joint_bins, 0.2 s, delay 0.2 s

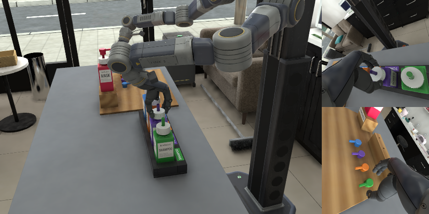R joints 68 63 -70 37 96 -74 -85, 495 -526 57, 0 0 -100, 74 68 0, 53, tips 15 13 124, 24 81 125, 6 81 125, -10 40 66, -22 39 59. L joints 31 80 -93 57 113 -104 -125, 476 188 149, 0 0 -100, 89 45 0, 35, tips 15 -22 124, 24 -72 125, 6 -71 125, -11 -42 56, -22 -42 51. Torso joints 647. Base. Camera 683 1043 627, -22 -86 -46, -96 26 -3

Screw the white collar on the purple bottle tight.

128 128 128 129 128 128 128 141 128 128 128 128 128 128 128 128 128 128 128 128 128 128 128 150 122 135 148 130 153 175 117 128 130 128 128 125 128 128 125 128 128 128 128 128 128 128 128 128 128 128
